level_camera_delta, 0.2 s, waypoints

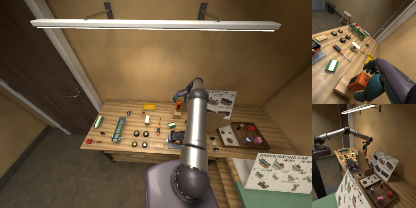R 222 701 678, 0 100 0, -100 0 2, 71, tips 15 3 125, 21 90 126, 4 88 125, -12 89 122, -27 90 109. Base. Camera 926, 0 73 68, 100 0 0

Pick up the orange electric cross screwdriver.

R501550500500500500494t500503500i500498500m500495500r500495500l500494501 B500500500
